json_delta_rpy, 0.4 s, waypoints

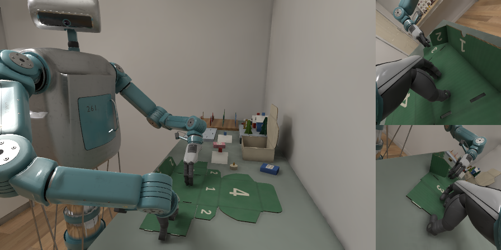R 471 -219 1, 0 13 -99, 0 99 13, 30, tips 16 15 107, 16 77 107, 6 44 74. L 477 40 17, 1 -1 -100, -8 100 -1, 47, tips 18 -16 124, 21 -78 126, 4 -79 125. Base. Camera 628 -703 412, -20 95 -23, 98 21 1

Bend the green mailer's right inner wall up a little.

{"right": {"position": {"x": 0.0, "y": 10.4, "z": 20.2}, "rotation": {"roll": 0.6, "pitch": 0.2, "yaw": 0.2}, "grip": 0.16, "thumb": {"thumb_x": -1.2, "thumb_y": 4.8, "thumb_z": -1.5}, "index": {"index_x": -0.1, "index_y": 0.1, "index_z": 0.0}, "middle": {"middle_x": 0.0, "middle_y": 0.2, "middle_z": 0.5}}, "left": {"position": {"x": -5.4, "y": 2.9, "z": -20.9}, "rotation": {"roll": 0.5, "pitch": 0.9, "yaw": 0.2}, "grip": 0.44, "thumb": {"thumb_x": 4.0, "thumb_y": -6.3, "thumb_z": -0.1}, "index": {"index_x": 0.5, "index_y": -0.4, "index_z": 0.6}, "middle": {"middle_x": -0.4, "middle_y": -1.3, "middle_z": 0.7}}, "base": {"forward": 0.1, "left": 0.2, "turn_left": 0.0}}
